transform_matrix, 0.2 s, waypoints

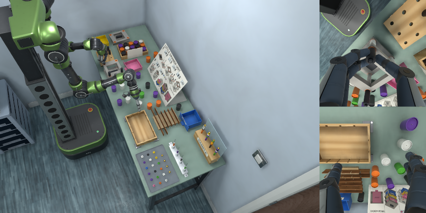R 458 -384 179, 0 0 -100, -9 100 0, 126, tips 0 -75 146, 12 74 147, -12 74 147. L 376 106 143, -3 -3 -100, 77 64 -4, 8, tips 0 12 144, 12 -14 146, -12 -13 146. Base. Camera 140 -1304 1669, 27 46 -84, 91 -40 7
right matrix: -0.996 -0.087 -0.001 0.458 -0.087 0.996 0.005 -0.384 0.000 0.005 -1.000 0.179; gripper: 0.126; thumb: 0.000 -0.075 0.146; index: 0.012 0.074 0.147; middle: -0.012 0.074 0.147
left matrix: -0.643 0.766 -0.029 0.376 0.766 0.642 -0.031 0.106 -0.005 -0.042 -0.999 0.143; gripper: 0.008; thumb: 0.000 0.012 0.144; index: 0.012 -0.014 0.146; middle: -0.012 -0.013 0.146
base: 0.000 0.000 0.000

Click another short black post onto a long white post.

right matrix: -0.997 -0.082 -0.006 0.458 -0.082 0.997 0.007 -0.385 0.005 0.007 -1.000 0.179
left matrix: -0.642 0.766 -0.025 0.376 0.766 0.642 -0.023 0.106 -0.001 -0.034 -0.999 0.129; gripper: 0.000; thumb: 0.000 -0.005 0.136; index: 0.012 0.003 0.139; middle: -0.012 0.003 0.139
base: 0.000 0.000 -0.001
